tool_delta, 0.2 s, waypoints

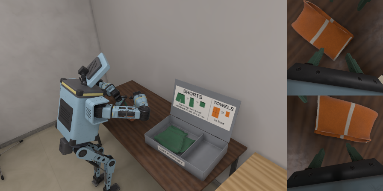R -156 1159 1576, -4 98 20, 39 -17 91, 70. L -296 1167 1634, 35 94 1, -38 15 -91, 70. Base. Camera 1267, -5 53 85, 100 9 0

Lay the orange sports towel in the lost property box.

R537477515493506526500 L486495509494503527500 B500499500
